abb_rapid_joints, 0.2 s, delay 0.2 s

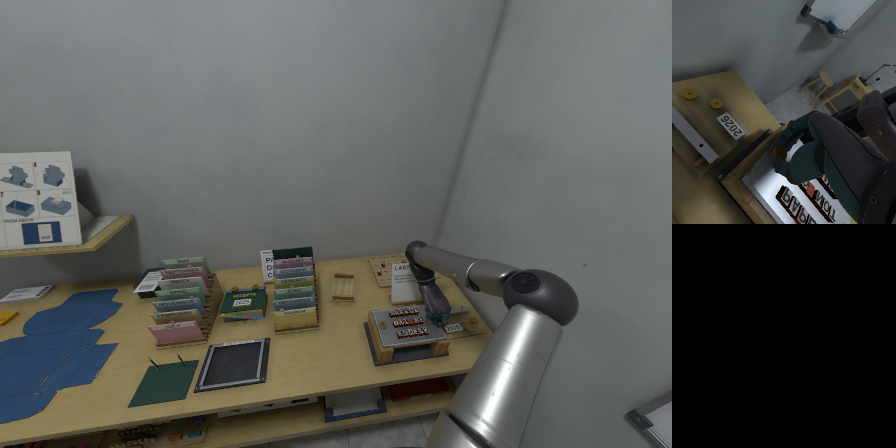R joints 48 61 53 79 123 -101 -10, 480 -219 107, 1 0 -100, -92 -39 -1, 17, tips 15 32 124, 24 63 125, 6 64 125, -10 43 56, -22 42 51. Torso joints 659. Base. Camera 32 146 786, 84 -6 -54, -7 -100 0
MoveAbsJ [47.7,60.8,52.7,78.9,123.0,-100.8,-9.8], vmax, fine, tool0;
g_MoveTo 16.7;
Set_thumb [14.5,32.0,123.8];
Set_index [23.8,63.5,125.3];
Set_middle [6.1,63.8,124.9];
Set_ring [-10.1,43.0,55.9];
Set_little [-21.9,42.0,51.1];
Set_torso [658.6];
Set_base [0.0,0.0,0.0];

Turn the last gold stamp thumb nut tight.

MoveAbsJ [53.3,65.2,50.5,66.1,151.2,-100.1,31.8], vmax, fine, tool0;
g_MoveTo 1.9;
Set_thumb [17.2,46.9,119.8];
Set_index [22.9,55.5,123.3];
Set_middle [6.1,56.5,122.7];
Set_ring [-10.2,43.5,55.7];
Set_little [-21.5,41.9,51.1];
Set_base [0.1,0.0,0.0];
